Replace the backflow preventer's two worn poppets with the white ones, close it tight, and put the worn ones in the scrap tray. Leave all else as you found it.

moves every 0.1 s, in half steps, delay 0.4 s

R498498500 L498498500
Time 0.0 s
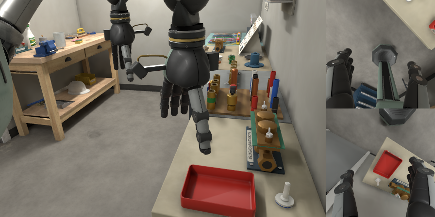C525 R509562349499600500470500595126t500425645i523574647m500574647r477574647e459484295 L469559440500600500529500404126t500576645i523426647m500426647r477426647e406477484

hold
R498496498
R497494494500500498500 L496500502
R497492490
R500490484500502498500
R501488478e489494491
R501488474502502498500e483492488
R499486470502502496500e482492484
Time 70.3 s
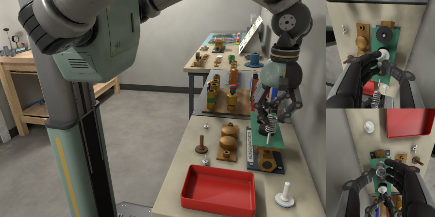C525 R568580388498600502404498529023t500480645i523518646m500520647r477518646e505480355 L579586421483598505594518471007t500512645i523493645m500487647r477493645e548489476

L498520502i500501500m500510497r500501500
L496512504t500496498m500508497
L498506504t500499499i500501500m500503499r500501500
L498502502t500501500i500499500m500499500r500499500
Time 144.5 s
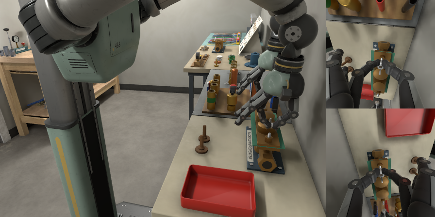C525 R569587388492600505405491529000t500491645i523587641m500508646r477590640e509486356 L585586438490600501595509470000t500510645i523412640m500493647r477413641e552486498

hold
hold
hold
hold
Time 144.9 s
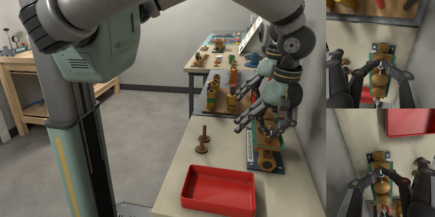C525 R569592388492600505405491529000t500491645i523587641m500508646r477590639e510489356 L585591438490600501595510470000t500510645i523412640m500493647r477413641e553490498

hold
R498496500
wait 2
R496498500t500504498m500495498 Lt500497499i500501501m500506498
R496500500t500501499m500498499r500501499 L496500500t500499499m500502499
Rt500499500m500501500r500501500 Lt500501500i500499500m500499500
L496500502i500500499
R494500501498500498500t500499500m500501500 L494502501500500498500t500501500m500499500
R492500503498500496500t500499500m500501500 L490500503499500494500t500501500m500499500
R489500505499500494500t500497500m500503500r500498501 L488500503499500492500t500503500i500499500m500497500
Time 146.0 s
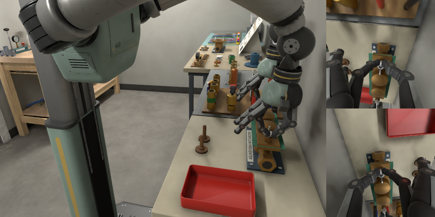C525 R569592388492600505405491529000t500490645i523587641m500509647r477589640e510490356 L585591439490600501595509470000t500511645i523413640m500493647r477413641e553490498

R487498505497500494500t500493500i500505497m500506500r500503498 L488498503499500494500t500506500i500495498m500492500r500495497
R487498505496500496500t500489499i500510493m500509500r500508494 L488498503499500494500t500510499i500490494m500490499r500490493
R488500503498500496500t500486498i500512491m500511500r500511492 L487500505499500492500t500513499i500490493m500488500r500489492
R490500503498500496500t500484498i500511492m500512500r500509493 L488500503501500494500t500516498i500491493m500488500r500490492
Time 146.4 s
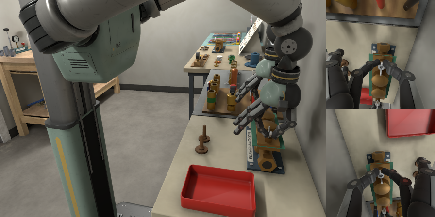C525 R568592388494600504405493529004t500488645i523587641m500510647r477590639e510490355 L584592439493600500595506470004t500513645i523413640m500492647r477413641e553490499

R490500503496500496500t500489499i500508494r500506495 L490500501501500494500t500513499i500494495m500491500r500492494
Rt500496500r500504497 Lt500504500i500496496
Rt500501501 L498498502t500498501i500497498r500497497
Rt500503501i500501499 Lr500499499
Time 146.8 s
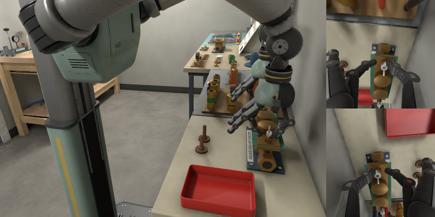C525 R566593389498600503404497529024t500477645i523596634m500519647r477597634e508489353 L582592440498600500596501471025t500524645i523403634m500481647r477404635e553489503

Lt500496500
R496498500 Lt500498500
R486496496 L499498494
R474496495 L502498486e499500478
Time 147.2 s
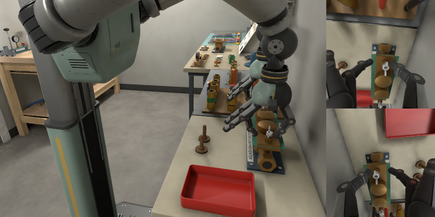C525 R565593389499600501404499529038t500470645i523602630m500526647r477602630e508488352 L581592439501600500596499470038t500531645i523398630m500474647r477398630e553488503

R463496506 L500498480e499500474
R459498521 L496498479e499502476
R473498539e505496511 L488498479
R494498552500500500500t500504499e519500530 L480496480
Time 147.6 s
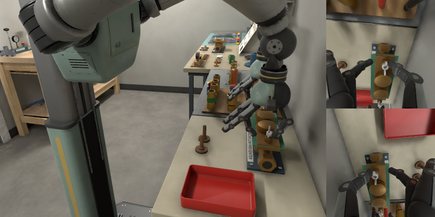C525 R564592389499600501404499529037t500472645i523601630m500526647r477602629e507488351 L582592439500600500596500470036t500528645i523398629m500474647r477398629e553488503

R521498547e526504539 L467496486
R540498535t500503499 L456498499
R547500508 L457498519
R543500481 L468500537t500497500
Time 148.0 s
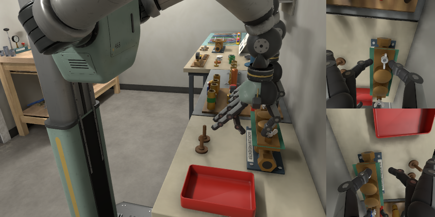C525 R558592393499600501405499530038t500470646i523601630m500526647r477602629e506487350 L580592433500600500596500470036t500528645i523398629m500474647r477398629e553488498

R523500460t500497501 L491500545
R500500452t500496501 L511500544t500496499
R475498457t500495501 L533498532
R457498471t500496501 L547498511
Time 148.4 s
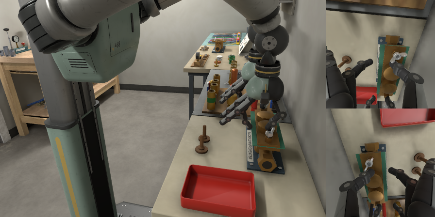C525 R566592398499600501404499529032t500476644i523601630m500526647r477602629e510488357 L572591435501600500595499470039t500530645i523398629m500474647r477398629e552487499

R452500496t500498500 L546500487
R455500521 L534500466t500503501
R473500539t500502500 L509500455
R494500550t500504500e517500528 L485498454t500504501
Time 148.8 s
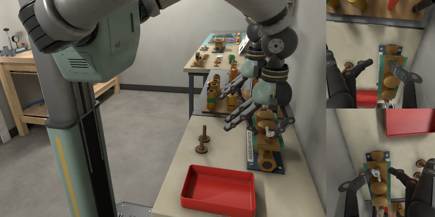C525 R565592389500600501404499529037t500471645i523601630m500526647r477602629e508488353 L576592442500600500595500470033t500525644i523398629m500474647r477398629e553487507

R520498551t500504500e525502543 L463498468t500504501
R540498537t500503500 L451498488
R547498511 L454498515
R544498483t500499500 L466498536t500498500
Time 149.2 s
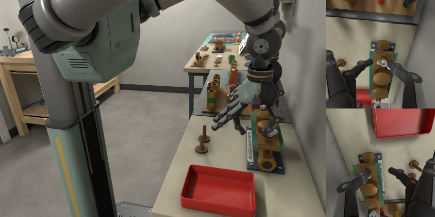C525 R557593393499600500405499531039t500469645i523601630m500526647r477602629e506487349 L581592435500600500596500471034t500526645i523398629m500474647r477398629e553489500

R525500461t500497500 L487498545t500497500e499492540
R502500450 L509500545t500496499e500496536
R477498455t500496500 L530500534t500496499e502502520
R459498471t500497500 L544500517t500497499e502506498
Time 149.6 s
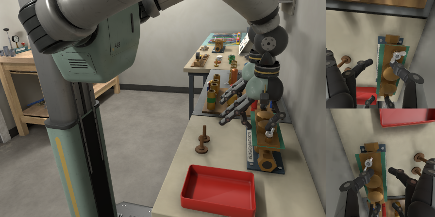C525 R565592398499600501404499529033t500475645i523601630m500526647r477602629e510488357 L573592434501600500596499470040t500532646i523398629m500474647r477398629e553488499

R452500494 L545500491e503510474
R456500519 L538500470t500502501e503512458
R473500539 L515500455e502512450
R492500549t500504500 L489500452t500504501e499508454
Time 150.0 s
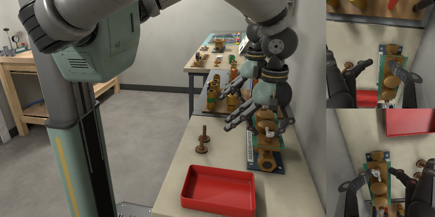C525 R565592389500600501404499529037t500471645i523601630m500526647r477602629e508488353 L576592442500600500595499470034t500526644i523398629m500474647r477398629e553487507

R519500546t500504500 L468500466t500504501e499504474
R534500534t500503500 L457500485e499500492
R528500521 L468500496
R513500510
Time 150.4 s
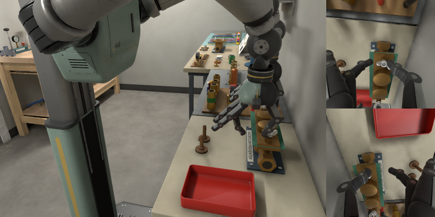C525 R557593393499600501405499530039t500470645i523601630m500526647r477602629e506487350 L581592436500600500596500471034t500526645i523398629m500474647r477398629e553489500

Rt500497501 Lt500497499
hold
Rt500496501 Lt500496499
Rt500496501
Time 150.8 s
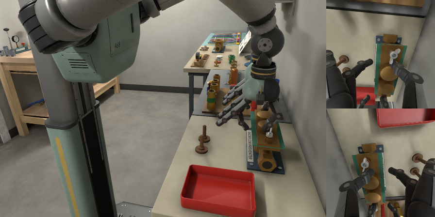C525 R562593399499600501404499530033t500475644i523601630m500526647r477602629e510488356 L575593432501600500596499470039t500531646i523398629m500474647r477398629e553488497

Rt500496501 Lt500496499
Rt500496501
Rt500496501 Lt500495499
Rt500496500
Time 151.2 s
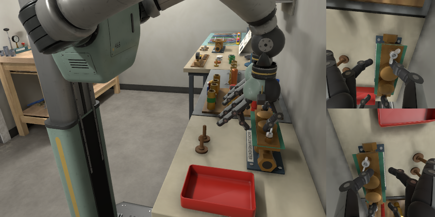C525 R563593399499600501404499529034t500474645i523601630m500526647r477602629e510488356 L575593432500600500596500470038t500530645i523398629m500474647r477398629e553488498

Rt500496500 Lt500495499
R500498498t500496500 L494498503
R517496490t500496500 L480496516
R533496480 L470496529t500495499
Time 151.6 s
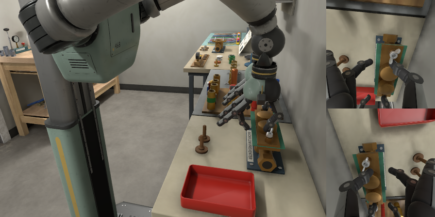C525 R563593399500600501404499529035t500473645i523601630m500526647r477602629e510488356 L575593432500600500596500470037t500529645i523398629m500474647r477398629e553488498

R522498466 L483496542
R501500456 L505498547
R479498457 L526500537
R459498471 L542500519t500500499
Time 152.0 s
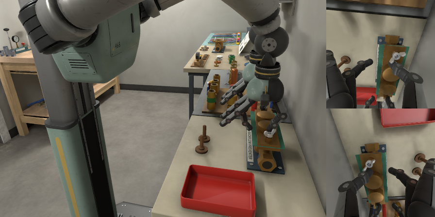C525 R566593397500600501404499529036t500472645i523601630m500526647r477602629e510488357 L573592434501600500596499470036t500528645i523398629m500474647r477398629e553488499

R452500494t500502500 L545500493t500502500
R454500519e489492489 L538500470t500505501
R472500537t500505500 L515500457t500507501
R490500549t500506500 L493498453t500507502
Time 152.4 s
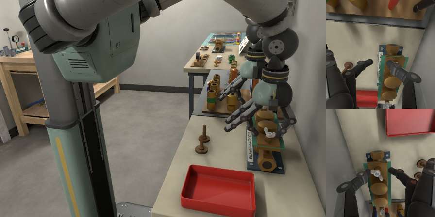C525 R565593389500600501404499529041t500468645i523601630m500526647r477602629e508489353 L576592442501600500595499470030t500522644i523398629m500474647r477398629e553488507

R516498550t500506500 L468498462t500506501
R538498539t500504500 L452498480t500504501
R547498515 L451500508e499492510
R546500489 L460500530t500499500
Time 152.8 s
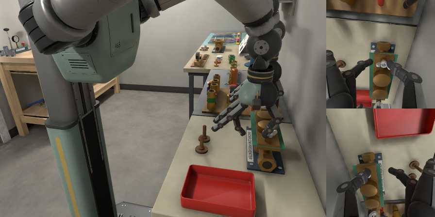C525 R557593392499600500405499531040t500469645i523601630m500526647r477602629e506487350 L582593436500600500596500471033t500525644i523398629m500474647r477398629e553489501

R526500465t500497500 L479500542t500497500
R504500452 L501500546t500495500
R487500460t500496500 L525498543
R475500473t500497500 L541498525t500497500
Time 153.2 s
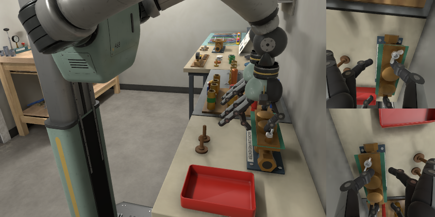C525 R565593398499600501404499530032t500476645i523601630m500526647r477602629e510488357 L573592434501600500596499470041t500532645i523398629m500474647r477398629e553489499

R471500487t500498500 L549500498t500499500
R474500495 L541500473
R478500501 L517500458t500502500
R479500506t500502500 L493500455t500503500
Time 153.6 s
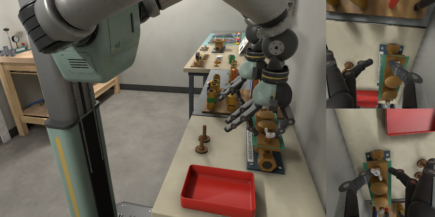C525 R566593390500600501404499529036t500472645i523601630m500526647r477602629e509489354 L575592442501600500595499470035t500527645i523398629m500474647r477398629e553488507

R483500508t500503500 L476498465
R484498512 L466498480t500502500
R486498515t500505499 L466498494
R488498515 L469500506
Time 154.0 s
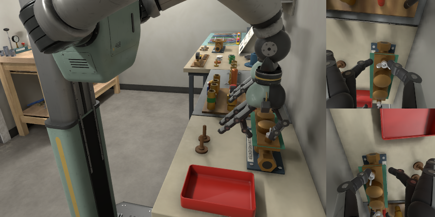C525 R561594389500600501404499529039t500469645i523601630m500526647r477602629e506488350 L582593436500600500596500471034t500526645i523398629m500474647r477398629e553489501

R492498513t500506499 L474498513
R494498515t500506499 L478498518t500497500e499494512
R494498517t500506499e507498513 L486498520
R496498518t500506499 L489500523t500496499
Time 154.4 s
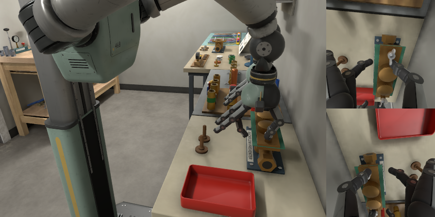C525 R559594391500600501405499530040t500469646i523601630m500526647r477602629e506488349 L576593432501600500596499471038t500530645i523398629m500474647r477398629e553490498

R498498518t500507499 L495500524t500495499
R500498520 L499500522t500494499
L500500518500498500500
R498498518t500507498 Lt500493499
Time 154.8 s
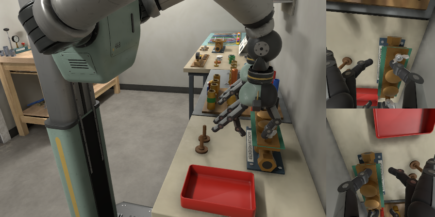C525 R558594392499600501405499530038t500470645i523601630m500526647r477602629e506487350 L572593435501600500595499470039t500531646i523398629m500474647r477398629e553488501

Lt500493498
Lt500493498
Lt500492498
hold
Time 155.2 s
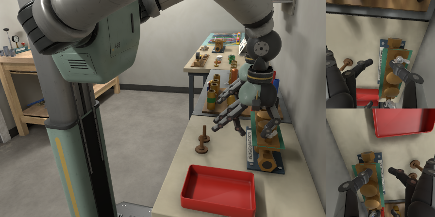C525 R558594393499600501405499531037t500471645i523601630m500526647r477602629e506487351 L572593436501600499595499470038t500530645i523398629m500474647r477398629e553488504

hold
Lt500492498
R498496514 L499498512
R498496504t500507499 L498498502
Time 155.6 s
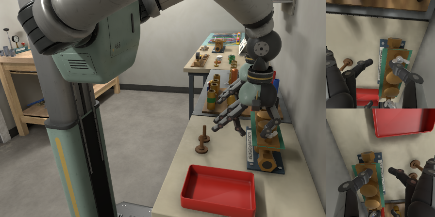C525 R558594393499600501405499531036t500472645i523601630m500526647r477602629e507487351 L572593436501600499595499469037t500529645i523398629m500474647r477398629e553488504

R496494498 L497496494
R498484496t500506499 L499486492
R500474496 L501476494
R500468498t500501499 L500468496t500502501
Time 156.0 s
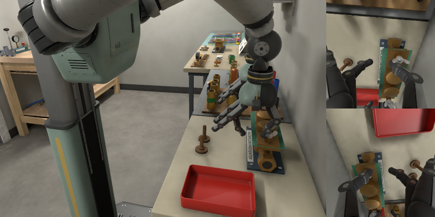C525 R558594393499600501405499531036t500472645i523601630m500526647r477602629e507487351 L572593436501600499595499470036t500528645i523398629m500474647r477398629e553488504

R491468505t500501500m500497500 L502466502t500507502m500498500
R476472517502500502500t500499501m500498500 L506466515t500511502m500495500
R456478535503500506500t500506499i500499500m500488497r500498502 L513464530t500513501m500491500
R432490550503500508500t500499501i500501499m500498500r500500499e499490506 L517458542t500513500m500489500
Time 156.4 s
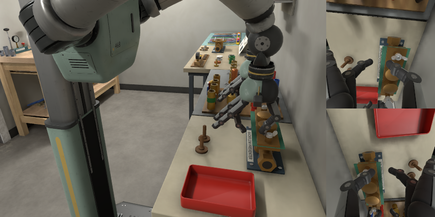C525 R558590392499600501404499529030t500478644i523601630m500526647r477602629e505486350 L572590435501600500596499471030t500522643i523398629m500474647r477398629e552487502

R418502561503500510500t500501500m500496499 L521450549t500513500m500488500
R414514565503500512500t500497501i500503498m500502501 L521450547t500511500m500490500
R419528559503500512500i500504496m500501501 L519456543
R428544552505500511500i500503498r500502498 L516464532
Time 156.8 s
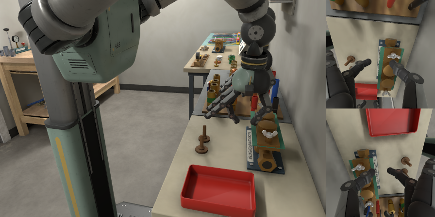C525 R551585397496600503405496530023t500480644i523600632m500520646r477602630e503483349 L574582439501600500596499471045t500532645i523398629m500469647r477398629e551483505

R443554540505500511500 L510476521
R465550522503500508500r500502498 L503488508
R483538510r500505496
R496518504
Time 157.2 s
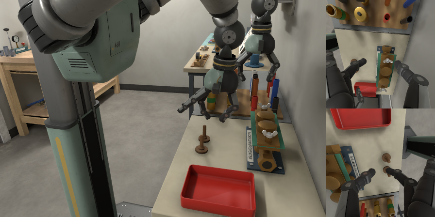C525 R533590410488599504405488529025t500478645i523601630m500521646r477598633e505484350 L579572449501600499596499471067t500543645i523398629m500458647r477398629e548478514

R498504500
hold
hold
hold
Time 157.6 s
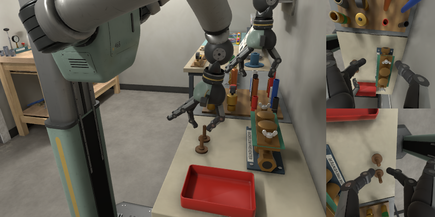C525 R527599414483598506406482529026t500478645i523602630m500521647r477598633e509492352 L581570451501600500596499471069t500544645i523398629m500457647r477398629e547477516

R498514498e504504504
R496528498 Le497496494
R496530498500498502500
R498528498t500501500m500498500
R498522500t500504500m500495500
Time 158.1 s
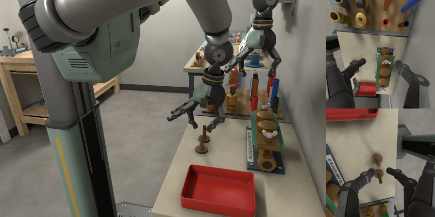C525 R527600414484598506406482529026t500478645i523602630m500521647r477602630e509492352 L580570451501600500596499471069t500544645i523398629m500457647r477398629e547477516

R498514500m500495500
R498506500t500504500m500495500
Rt500504500m500495500
Rt500504500m500495500
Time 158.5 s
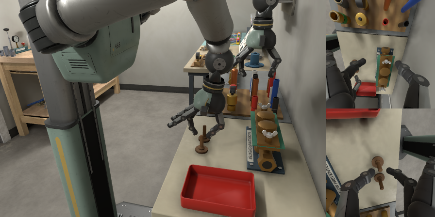C525 R527606414482598506406481528025t500478645i523602630m500521647r477602630e511496353 L580570451501600500596499471069t500544645i523398629m500457647r477398629e547476516

Rt500504500m500495500
Rt500504500m500496500
Rt500504500
Rt500502499m500495498
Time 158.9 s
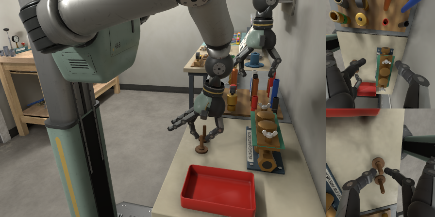C525 R527608414482598506406481528016t500482645i523602630m500515647r477602630e511497353 L580570451501600500596499471069t500544645i523398629m500457647r477398629e547476516

Rt500503498i500498502m500492496r500498502
Ri500495504r500495504
Rt500505498i500494505m500491497r500494505
R498494500i500494505r500494505
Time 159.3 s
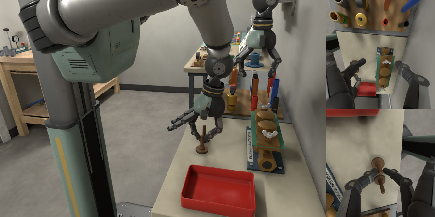C525 R527608414483598506406482528009t500485645i523602630m500512647r477602630e511497353 L580570451501600500596499471069t500544645i523398629m500457647r477398629e547476516

R498472496i500494504r500494505
R502452486t500506498
R507446455i500497502r500497502
R513452423i500495503
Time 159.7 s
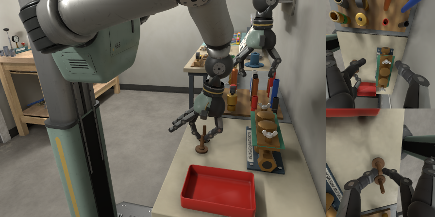C525 R526608414483598506406481528008t500485644i523597634m500510646r477597634e511497353 L580570451501600500596499471069t500544645i523398629m500457647r477398629e547476516

R517466401i500494504r500499500e452472446
R520478394r500498501e453480450
R523490392i500496502r500496502e459490457
R523498392r500494503e466498464
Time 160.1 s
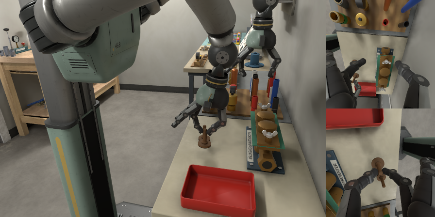C525 R528599407483598506406482528007t500485644i523592638m500510647r477592638e507492349 L580570451501600500596499471069t500544645i523398629m500457647r477398629e547476516

R522506394e472516463
R519516402i500497501r500494503e480532465
R513536421
R510548447
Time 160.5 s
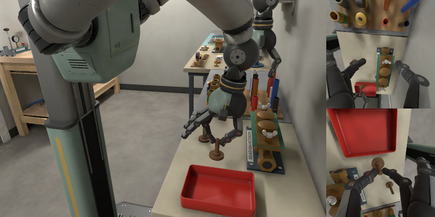C525 R533595384483598507406482528007t500485644i523585642m500510647r477589639e497488338 L580570451501600500596499471069t500544645i523398629m500457647r477398629e547476516

R505544476e509536495
R501534494t500504499m500494498e509540495
R498520502t500501499m500498499r500501500
Rt500499500m500501500
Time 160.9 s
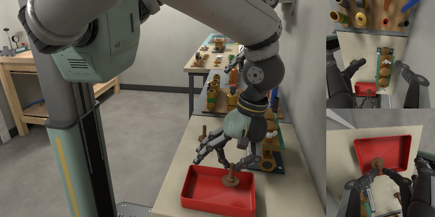C525 R537601364483598507406481528007t500485644i523582643m500510647r477583643e491493330 L580570450501600500596499471069t500544645i523398629m500457647r477398629e547476516

hold
Rt500499500m500501500
Rt500499500m500501500r500499500
Rt500496500m500503500
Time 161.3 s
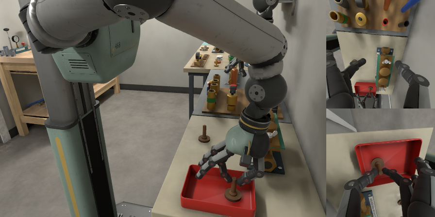C525 R538607362483598507406482528008t500485644i523582643m500511647r477583643e492500329 L580570451501600500596499471069t500544645i523398629m500457647r477398629e547476516

Rt500493500i500507496m500508500r500506496
Rt500493500i500514492m500508499r500513492
Rt500495500i500516490r500513492
Rt500499500i500513491m500503500r500511493
R498500502i500509493r500509493
R500500504r500507494
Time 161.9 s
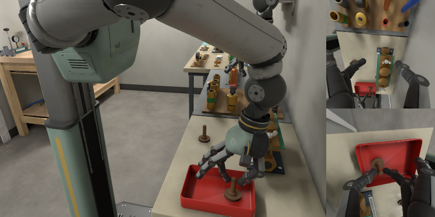C525 R538607362483598506406482528016t500481645i523582643m500515647r477583642e492500329 L580570451501600500596499471069t500544645i523398629m500457647r477398629e547476516

hold
hold
Ri500501499
hold
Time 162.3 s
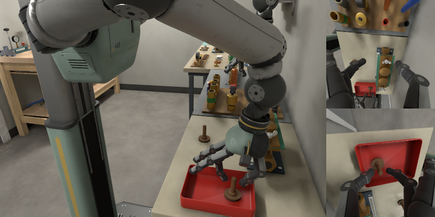C525 R538608362483598506406482528026t500477645i523599632m500521647r477598633e492500329 L580570451501600500596499471069t500544645i523398629m500457647r477398629e547476516

R496486500
R498464502
R496452518
R495454544
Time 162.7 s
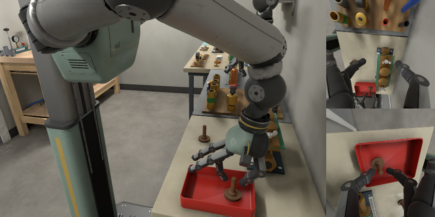C525 R538608363483598506406482528025t500478645i523602630m500521647r477602629e493500329 L580570451501600500596499471069t500544645i523398629m500457647r477398629e547476516

R492466572
R491482594
R490494602
R490500604e543502543
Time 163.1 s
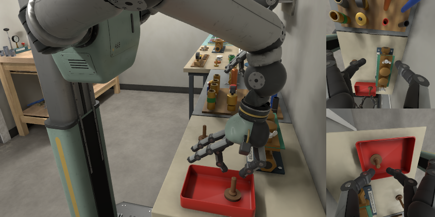C525 R538600365483598506406482528025t500478645i523602629m500521647r477602629e491497329 L580570450501600500596499471069t500544645i523398629m500457647r477398629e547476516

R488502603e545504547
R488502603e546508554
R486504603e544512553
R488504603502502500500e543512559
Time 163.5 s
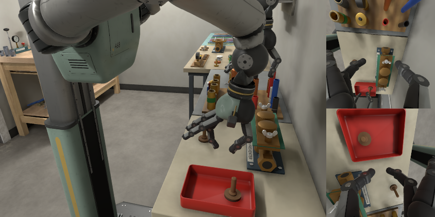C525 R536597385483598506406482528025t500478645i523602629m500521647r477602629e497495334 L580570451501600500596499471069t500544645i523398629m500457647r477398629e547476516

R488504601e541510563
R489506597
R491506581
R493502560
